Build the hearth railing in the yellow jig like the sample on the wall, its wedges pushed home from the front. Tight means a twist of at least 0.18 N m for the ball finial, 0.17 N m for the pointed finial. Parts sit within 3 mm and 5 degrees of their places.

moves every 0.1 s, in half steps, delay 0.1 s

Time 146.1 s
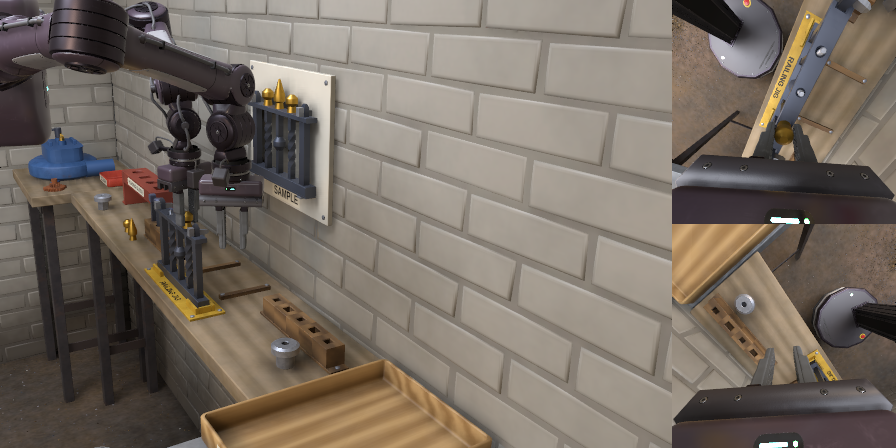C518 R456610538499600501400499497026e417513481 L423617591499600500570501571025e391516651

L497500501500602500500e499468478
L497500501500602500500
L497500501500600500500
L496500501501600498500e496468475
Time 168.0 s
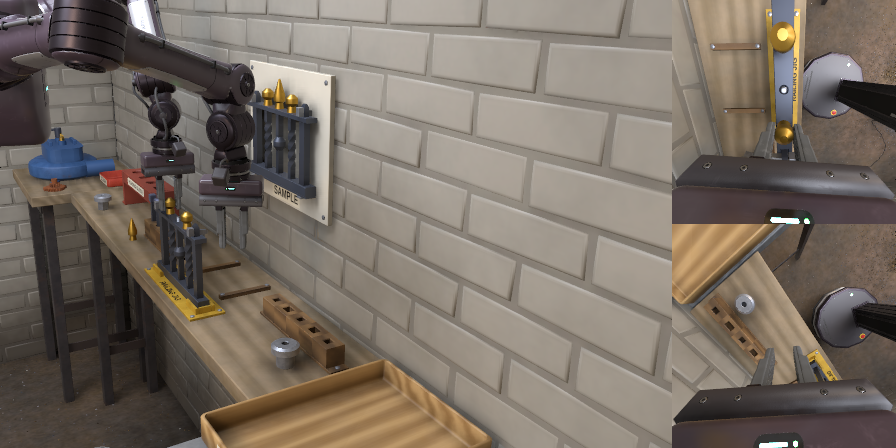C518 R456610538499600501400500497026e417513481 L408616615500600499406500465025e381492661

L497504503500606500500e503504497
L497504503501608498500e504510499
L497504503501608498500
L497504503500606500500
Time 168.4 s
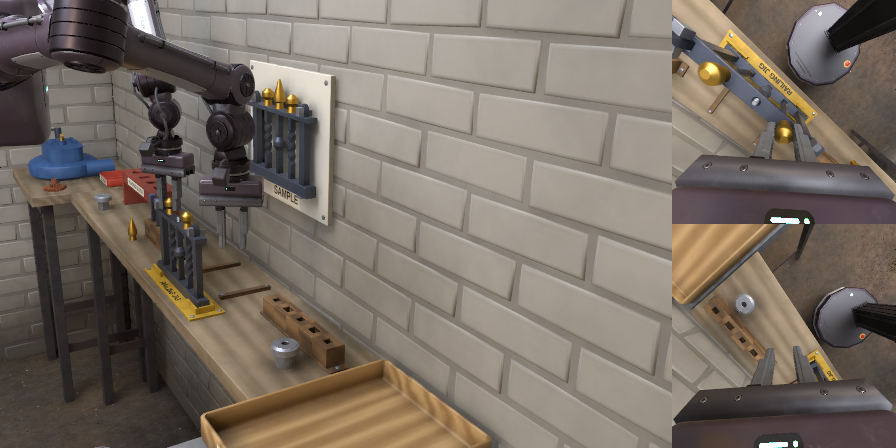C518 R456610538499600501400499497026e417513481 L408616615500600499410500544025e381493661

L497504501500582500500
L496504501500540500500
hold
L497504503500502500500
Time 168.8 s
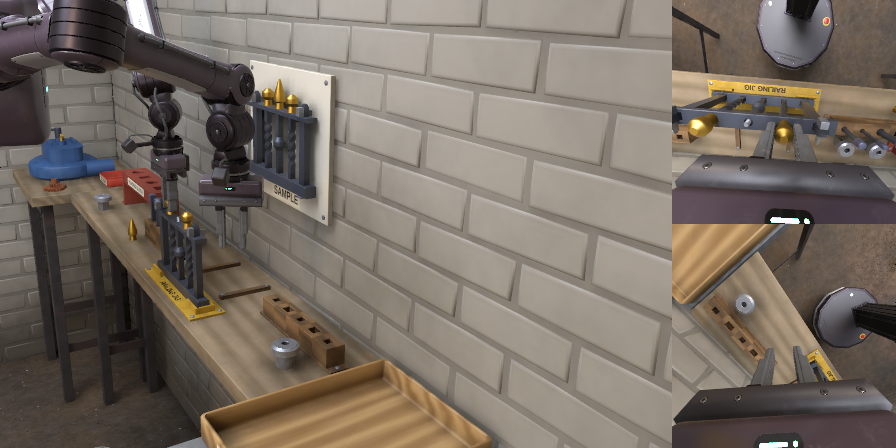C518 R456610538499600501400500497026e417513481 L408616615500600500448500585025e381490657

hold
L497506503500500500511
hold
hold
hold
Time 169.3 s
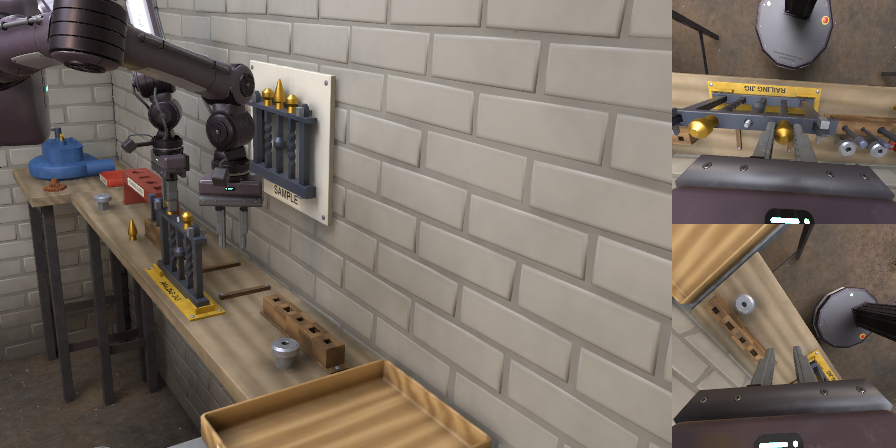C518 R456610538499600501400500497026e417513481 L408616615500600500449500586025e381490657

L497500501
hold
L496496501500476500500
L496498501500434500500
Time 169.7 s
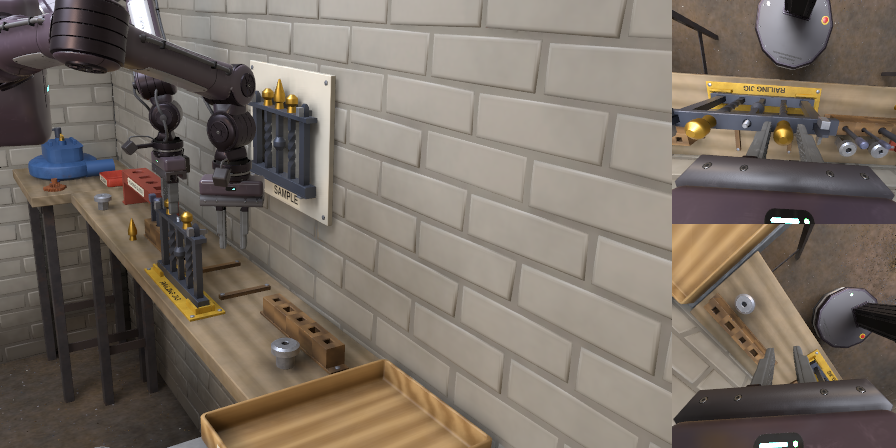C518 R456610538499600501400499497026e417513481 L408617615500600500449500586036e381490657

L497500501500404500500
L499500502501396498500
L497498501501396498500
L496498501500396500500
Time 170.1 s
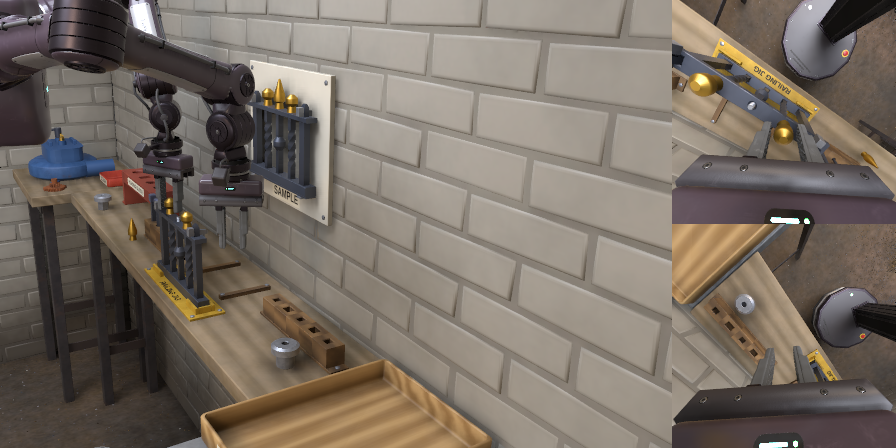C518 R456610538499600501400499497026e417513481 L408617615500600500408500538036e381495663

L496498501500396500500
L497500501500396500500
L497500501500394500500
L497500501500394500500e502528513
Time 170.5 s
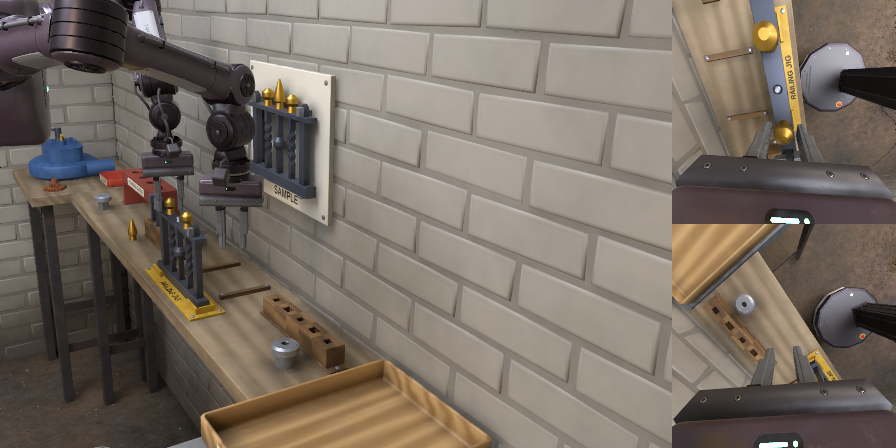C518 R456610538499600501400499497026e417513481 L408617615500600500408500460036e381502669

L497498501501396498500
L498498499501396498500
L498500499500396500500
L497500501500396500500e499524510
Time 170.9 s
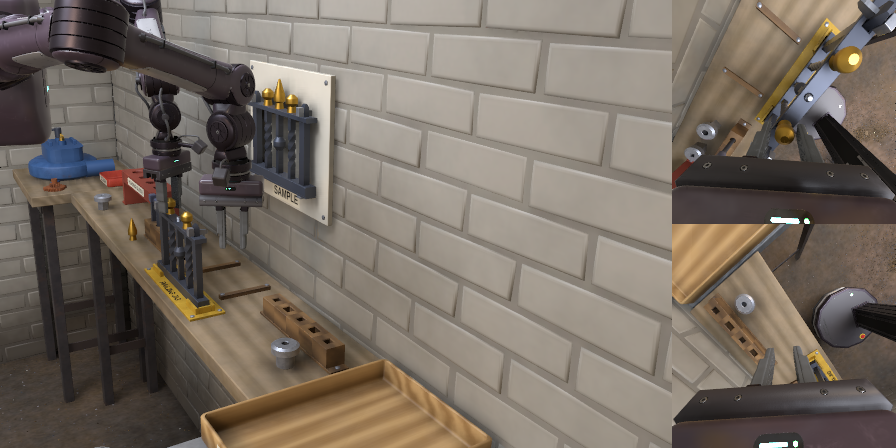C518 R456610538499600501400499497026e417513481 L408617615500600500465500406036e381509673

L496498501500396500500
L496498501500394500500
L497498501500394500500
L497500501501396498500
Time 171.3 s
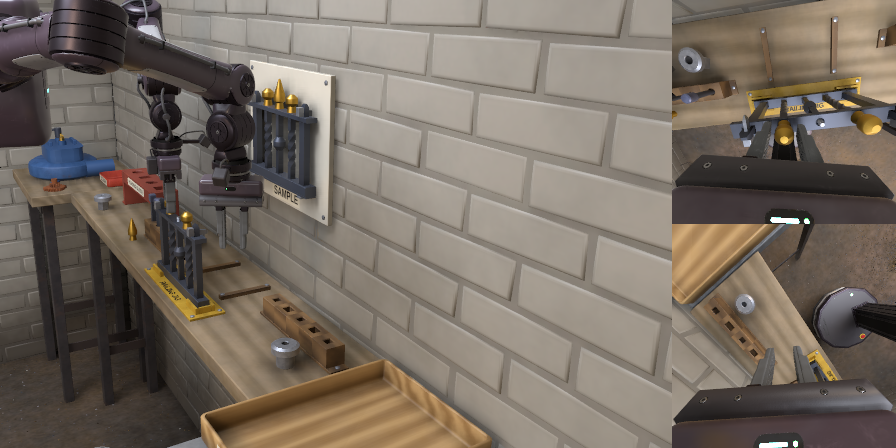C518 R456610538499600501400500497026e417513481 L408617615500600500544500410036e380515675

L497500501501396498500e501520504
Re506500506 L496500501500396500500
L497498501500396500500e501504498
L497500501500396500500e501498496
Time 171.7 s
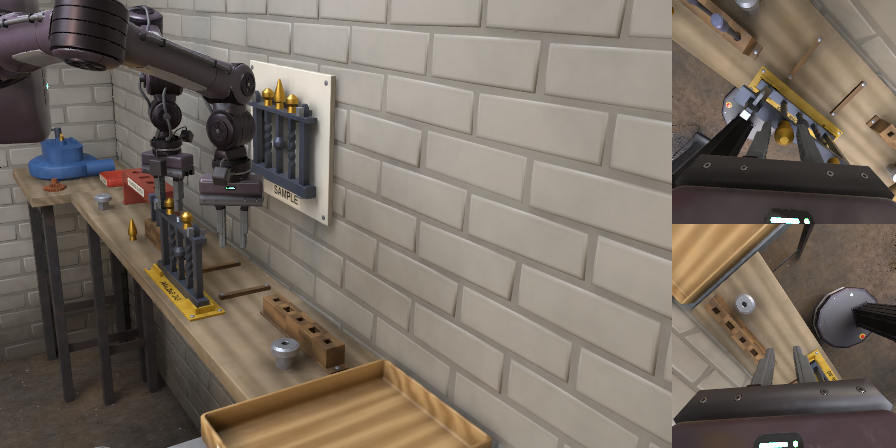C518 R456610538500600501400500497026e417513481 L408617615500600500595500469036e380520677

L498496499500394500500e501492496
Re506492506 L496498501500394500500e501498498
L496498501500396500500e501506503
L497500501500396500500e501498498
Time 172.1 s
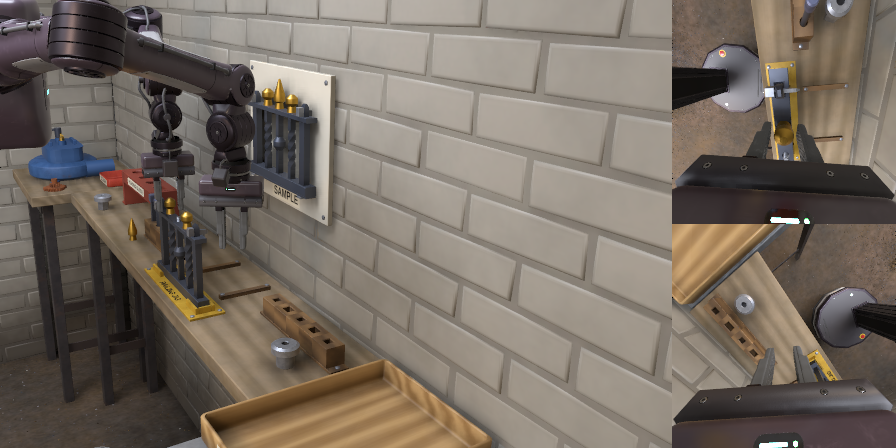C518 R456610538499600501400499497026e417514481 L408617615500600500588500547036e380519677

Re503506503 L497502501500396500500e500502500
L497498501500394500500
L497496501500418500500
L495500503500462500500
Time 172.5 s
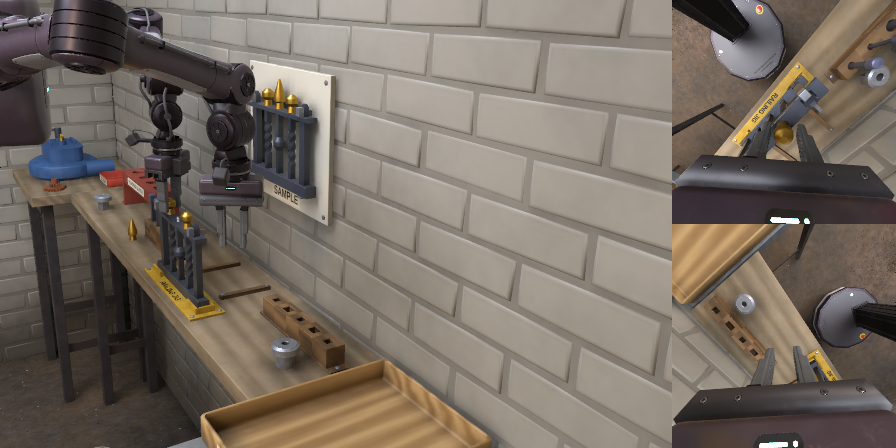C518 R456610538500600501400500497026e417513481 L408616615500600500527500596036e380521677

hold
hold
L498500499500500500481
hold
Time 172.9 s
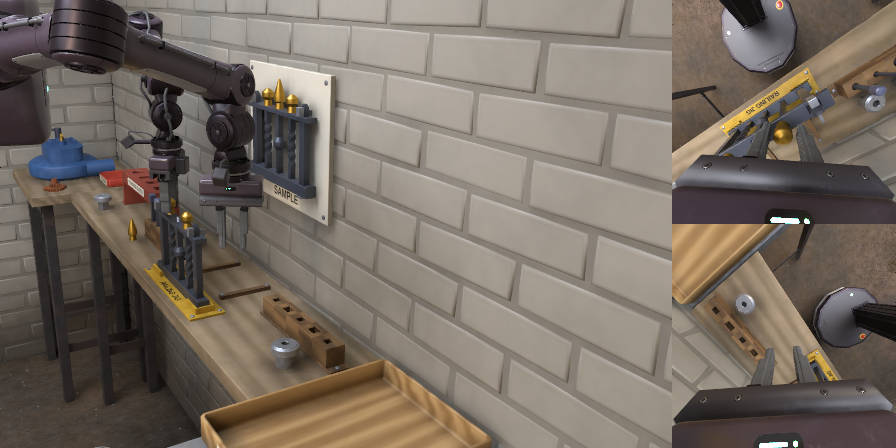C518 R456610538499600501400499497026e417513481 L408617615500600500511500599036e380522678

hold
hold
hold
hold
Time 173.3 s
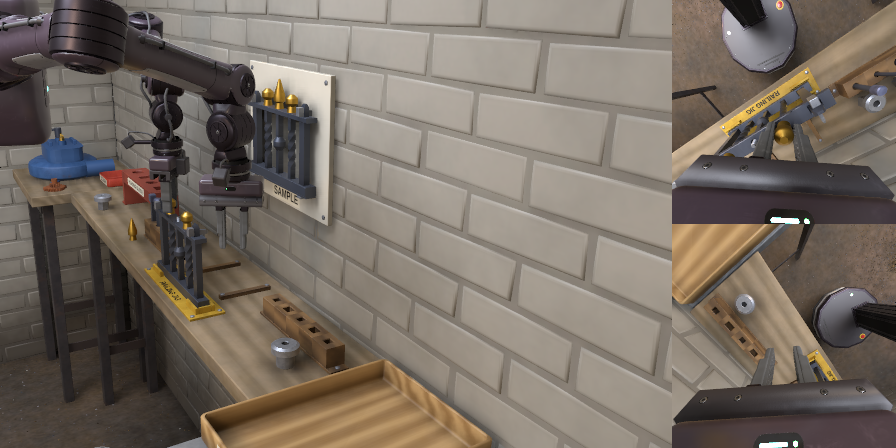C518 R456610538499600501400499497026e417513481 L408617615499600500511500599025e380523678

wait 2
L497498501500546500500e503484499
L497498501498590499500
L496498501500604500500
L496498501500604500500e504470487
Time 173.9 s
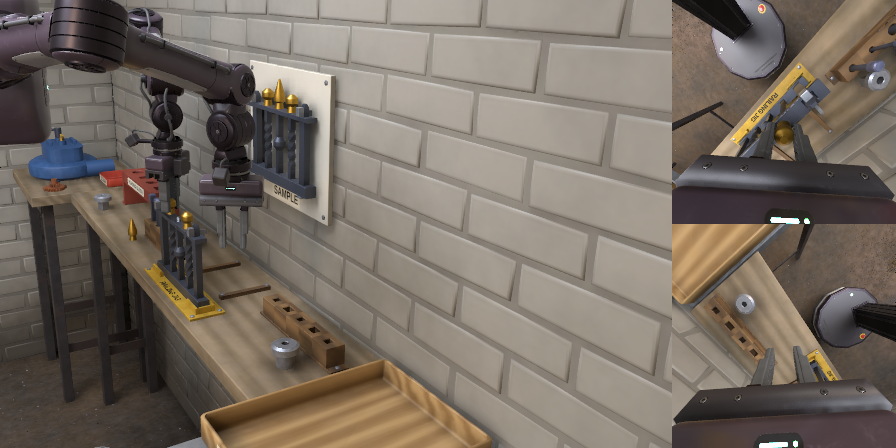C518 R456610538499600501400500497026e417513481 L408617615500600500543500590025e380520677

L497498501500604500500
L497498501500604500500
L496498501500604500500
L495498503500606500500e503468486
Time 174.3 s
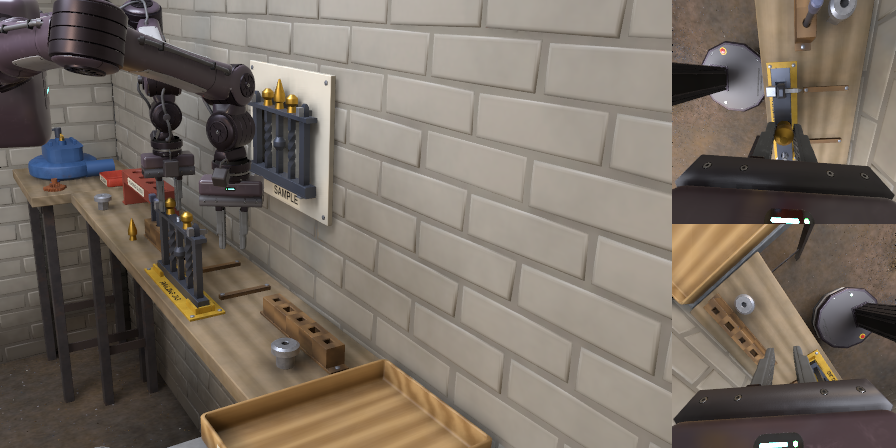C518 R456610538499600501400499497026e417514481 L408617615500600501595500532025e381514675

L497498503500606500500
L497498501500604500500
L497498501500604500500
L497498501500606500500e503468478
